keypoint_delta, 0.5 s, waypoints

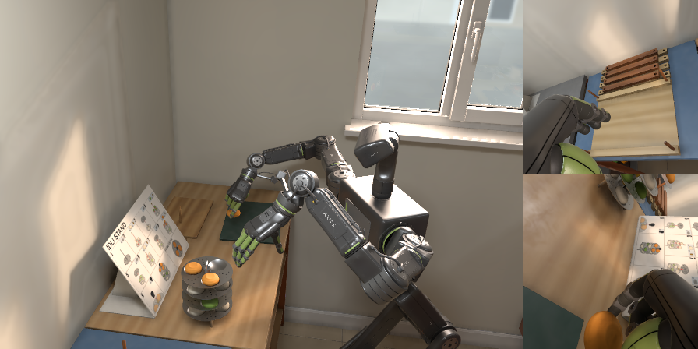R -78 1078 1795, -33 94 10, -29 0 -96, 31, tips 15 15 125, 15 78 126, 7 44 67, -10 41 59, -21 40 54. L 16 771 1080, 0 100 0, 94 0 33, 96, tips 15 12 123, 21 -106 124, 4 -106 125, -13 -107 122, -28 -104 102. Base. Camera 1194, 1 45 89, 100 -3 0

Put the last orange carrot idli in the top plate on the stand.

R491447336486500470510500495t501506499i501494499m500500500r500500500l501500501 L500500500499500500499500500 B500500500
